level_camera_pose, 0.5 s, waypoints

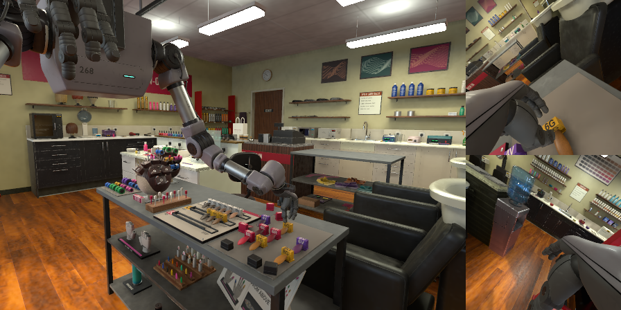R -184 -73 316, 13 99 4, 74 -7 -67, 96, tips 15 -12 123, 26 105 124, 5 106 125, -16 106 122, -40 102 103. L 227 370 957, 0 100 0, -69 0 -73, 32, tips 15 -23 125, 23 -70 126, 5 -70 125, -11 -40 66, -27 -38 59. Base. Camera 431, 0 13 99, 100 -1 0
R454482329513599504574493433096t500500500i500500500m500500500r500500500l500500500 L557592489500600500431500427032t500500500i500500500m500500500r500500500l500500500 B500500500

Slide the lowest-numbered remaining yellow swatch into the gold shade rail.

R454482329512599504574493433096 L557593489501600501431501427032t500501500i500501500
